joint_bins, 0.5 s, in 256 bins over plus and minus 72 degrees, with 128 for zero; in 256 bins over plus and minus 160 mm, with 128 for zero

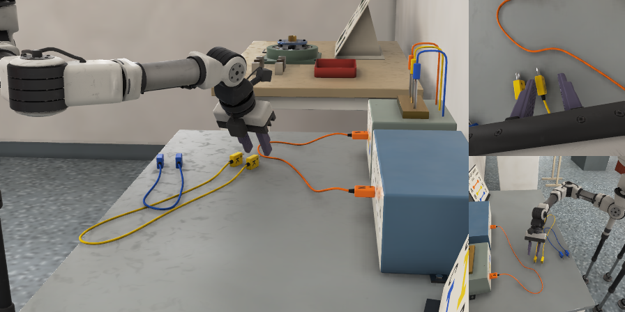R joints 55 90 -92 107 -80 56 -20, 767 103 48, 20 52 -83, 93 -37 -1, 35. Torso joints 569. Camera 974 -1332 452, -17 95 -28, 99 17 -2

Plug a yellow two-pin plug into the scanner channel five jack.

128 127 127 127 127 127 126 81 128
